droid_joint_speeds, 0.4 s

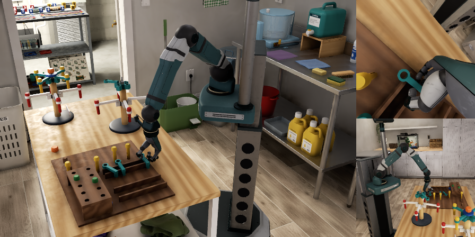R joints -57 44 104 32 -160, 355 415 36, 47 37 -80, -63 -49 -60, 15, tips 17 26 106, 17 68 108, 7 44 74. Torso joints 668. Base. Camera -40 1785 978, 15 -88 -46, -98 -17 0

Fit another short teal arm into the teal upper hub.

[0.01, 0.00, 0.02, -0.02, -0.05, 0.90, 0.000, 0.012, 0.000, 0.001, -0.014, 0.001, 0.000, 0.000, 0.000, 0.000, 0.000, 0.000, 0.000]
